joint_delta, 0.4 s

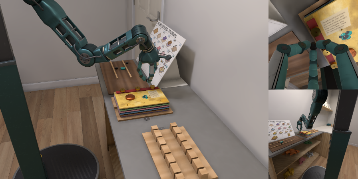R joints 41 32 91 33 -98 135, 483 -269 107, -2 2 -100, -96 -29 2, 15, tips 0 -16 152, 14 8 153, -13 8 152. Torso joints 665. Base. Camera -73 -1148 630, 42 76 -49, 88 -48 0

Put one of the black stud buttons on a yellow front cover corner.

R609586308514579399486t500502499i497498499m504498498 B500500500
